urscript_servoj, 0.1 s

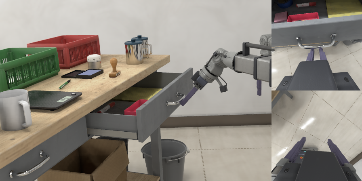R joints 0 180 163 0 -90 0, 793 -170 732, 0 0 -100, 0 -100 0, 80. L joints 3 59 88 -30 -61 50, 706 313 790, 46 46 -76, 71 -71 0, 17. Torso joints 481. Camera -607 996 1255, 91 -33 -27, -36 -93 -7
servoj([-0.0001, 0.180, 0.163, 0.0005, -1.5708, -0.0001]) # right
rq_move(0) # right
servoj([0.0597, 0.059, 0.088, -0.5224, -1.0594, 0.8645]) # left
rq_move(201) # left
set_torso([0.481])

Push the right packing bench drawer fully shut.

servoj([0.1160, 0.078, 0.107, -0.4997, -1.0266, 0.8093]) # left
rq_move(202) # left
